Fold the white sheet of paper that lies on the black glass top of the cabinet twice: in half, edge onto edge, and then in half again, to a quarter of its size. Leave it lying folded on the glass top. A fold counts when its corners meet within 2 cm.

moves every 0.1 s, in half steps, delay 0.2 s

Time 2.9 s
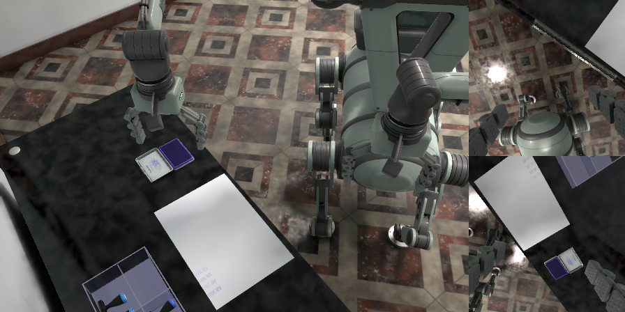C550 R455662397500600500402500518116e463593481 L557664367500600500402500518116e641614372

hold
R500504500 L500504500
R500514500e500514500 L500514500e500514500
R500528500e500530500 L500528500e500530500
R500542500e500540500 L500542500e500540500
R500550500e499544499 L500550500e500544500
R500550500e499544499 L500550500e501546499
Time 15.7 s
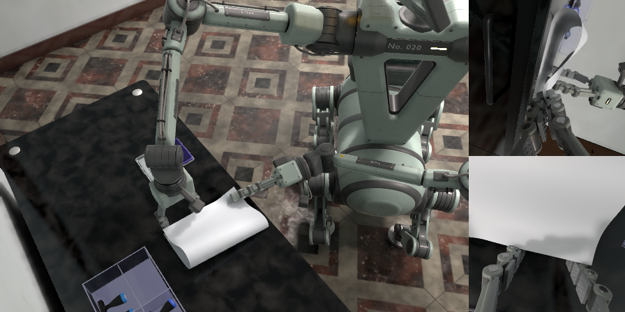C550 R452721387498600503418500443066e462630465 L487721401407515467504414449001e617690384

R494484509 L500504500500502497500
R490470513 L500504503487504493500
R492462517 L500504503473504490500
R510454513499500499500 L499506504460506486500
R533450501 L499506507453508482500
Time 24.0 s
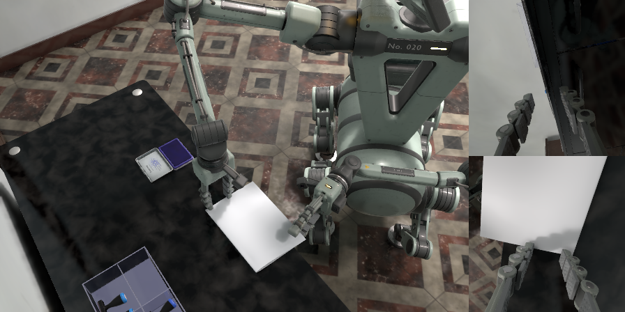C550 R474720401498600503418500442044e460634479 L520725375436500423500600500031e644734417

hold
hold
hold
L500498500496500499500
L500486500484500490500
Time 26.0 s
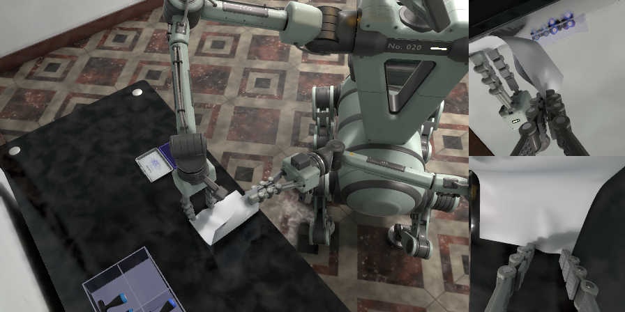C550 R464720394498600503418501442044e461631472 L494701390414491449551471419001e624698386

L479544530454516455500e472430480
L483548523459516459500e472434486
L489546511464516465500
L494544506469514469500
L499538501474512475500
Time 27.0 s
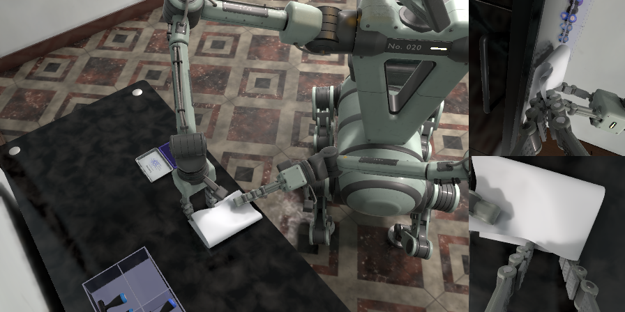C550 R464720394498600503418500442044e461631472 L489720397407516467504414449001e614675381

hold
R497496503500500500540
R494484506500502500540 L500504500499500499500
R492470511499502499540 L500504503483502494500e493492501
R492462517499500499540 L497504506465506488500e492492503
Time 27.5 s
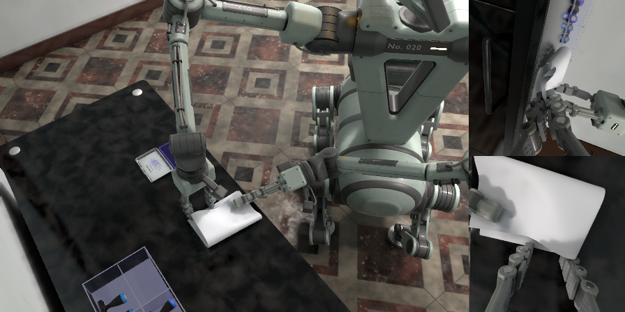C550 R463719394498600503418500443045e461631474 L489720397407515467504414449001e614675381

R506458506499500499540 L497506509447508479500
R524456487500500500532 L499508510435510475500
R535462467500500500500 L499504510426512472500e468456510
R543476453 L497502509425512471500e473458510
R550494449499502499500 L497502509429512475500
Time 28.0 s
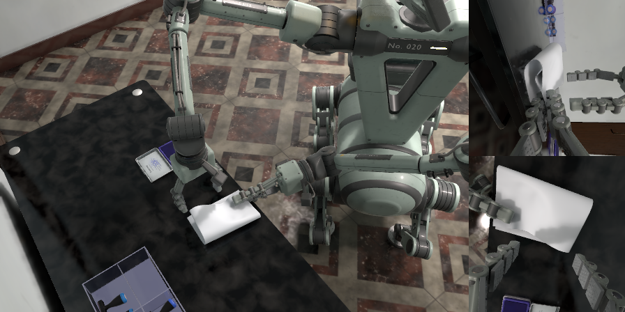C550 R467708393499600502418500443093e462628475 L488721399407515467484401499001e607667383

R555512453 L497500509438512478500
R551532463 L496502507452508481500
R542550471497500497500 L497504506466504486500
R528558477 L500504503482502493500
R515558481
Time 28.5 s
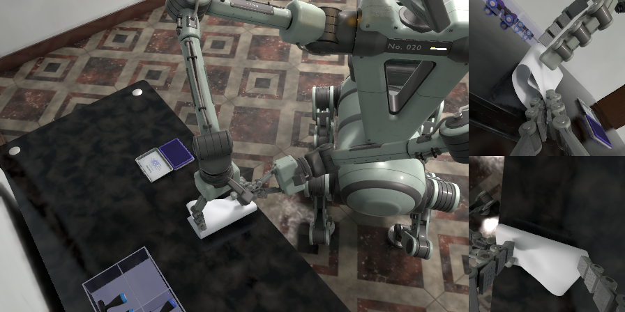C550 R480713382500600501418500443098e467622459 L487720401407515467469419549001e599655388

R508546486
R504530490
R501518496
R499520499
R497518500
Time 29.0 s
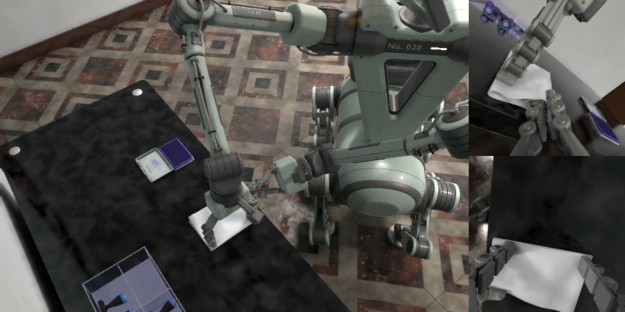C550 R483722378500600501418501443099e468624453 L488720400407515467469420552001e598654388

hold
hold
L497496509501502499517
L497490509
L499486510
L501484510
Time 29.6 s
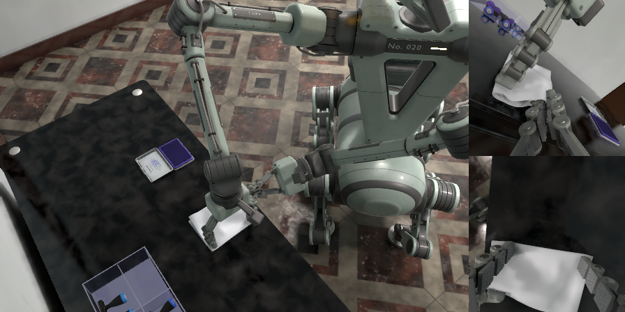C550 R483723378501600501418501442099e467624453 L488720400407515467469420551001e599653388

L507490504
L513496504
L530496510
R499508501 L545496514
R499494501 L555494518
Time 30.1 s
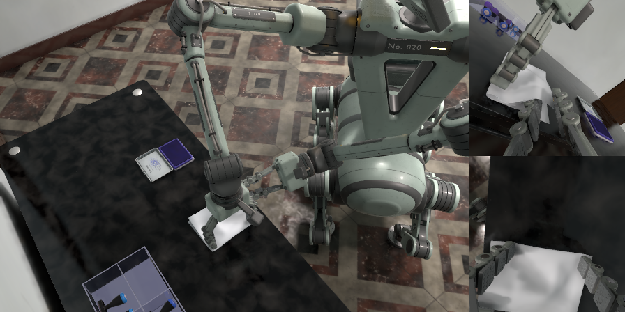C550 R483723378500600500418500443099e467624453 L490718402407515467469420551018e600651387

R497476503 L560488522504498501500
R494446509 L554470525523496508500
R490422516 L544450526544492515500
R482414527 L531440522557490519500
R475418537 L520442514558490521500
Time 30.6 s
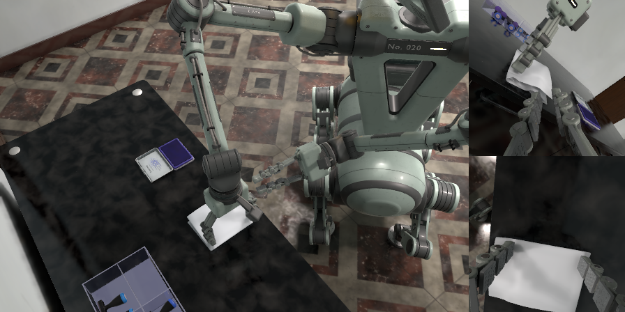C550 R482714379500600500418500443098e467621458 L505712408407516467471413541018e610648381

R472432540 L513452510551492519500
R473452538 L509464506540494517500
R483476526 L503482503523496508500
hold
R499500501501500501500
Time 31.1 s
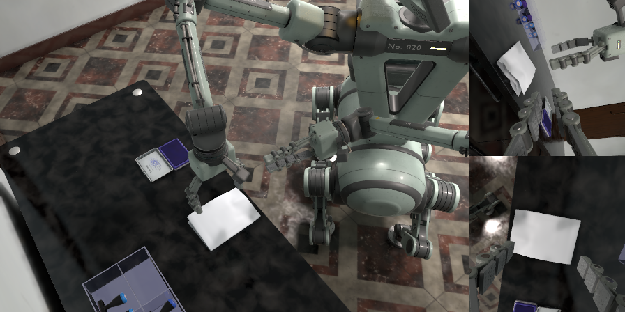C550 R476696388501600499418500443098e464623473 L509700411407516467485401496018e620653376

hold
hold
hold
hold
hold
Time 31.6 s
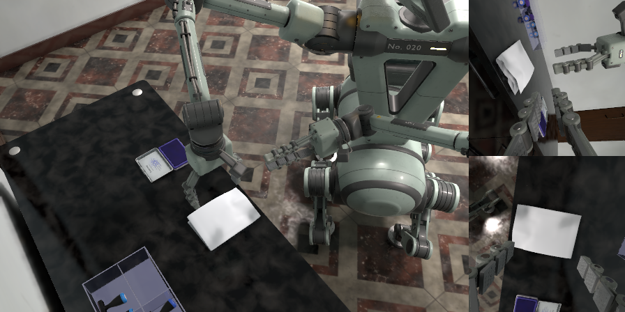C550 R475696389500600500418500443098e464622473 L509699411407516467485401495018e620653377

hold
hold
hold
hold
hold
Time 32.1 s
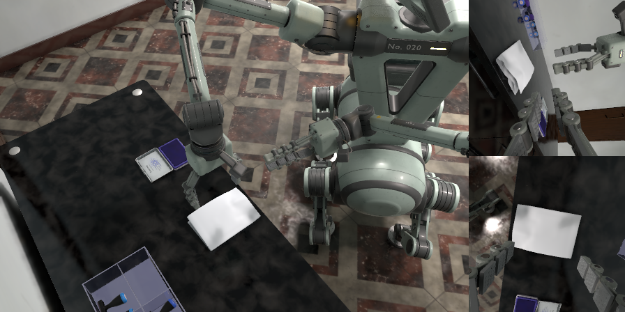C550 R475696389500600500418500443098e464622472 L509699411407516467485401495018e620653377

done
